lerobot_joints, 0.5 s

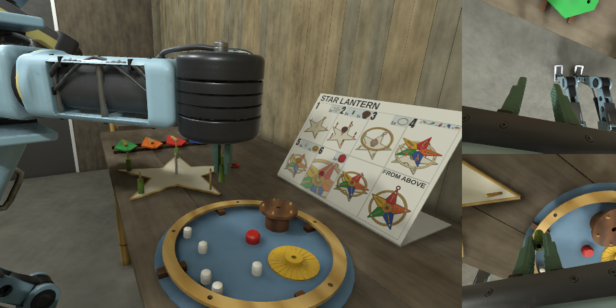R joints 118 69 -87 119 90 -92 25, 439 -341 105, -1 -1 -100, 42 -91 0, 14. L joints 130 79 -89 136 -81 96 -135, 350 335 154, -1 0 -100, -21 -98 0, 40. Torso joints 362. Base. Camera -8 -780 338, 70 65 -30, 68 -73 3
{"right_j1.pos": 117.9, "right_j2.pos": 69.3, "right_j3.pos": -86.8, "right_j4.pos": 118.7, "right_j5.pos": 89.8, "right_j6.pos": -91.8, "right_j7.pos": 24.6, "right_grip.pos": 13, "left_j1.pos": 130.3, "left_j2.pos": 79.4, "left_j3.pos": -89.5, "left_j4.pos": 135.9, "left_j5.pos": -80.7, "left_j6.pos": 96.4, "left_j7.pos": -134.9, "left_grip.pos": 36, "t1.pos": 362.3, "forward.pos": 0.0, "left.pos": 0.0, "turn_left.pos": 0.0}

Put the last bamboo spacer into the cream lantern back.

{"right_j1.pos": 118.3, "right_j2.pos": 52.5, "right_j3.pos": -86.4, "right_j4.pos": 109.7, "right_j5.pos": 89.3, "right_j6.pos": -92.6, "right_j7.pos": 27.2, "right_grip.pos": 0, "left_j1.pos": 130.2, "left_j2.pos": 79.5, "left_j3.pos": -89.6, "left_j4.pos": 135.9, "left_j5.pos": -80.8, "left_j6.pos": 96.2, "left_j7.pos": -134.9, "left_grip.pos": 36, "t1.pos": 363.6, "forward.pos": -0.2, "left.pos": -0.2, "turn_left.pos": 0.0}
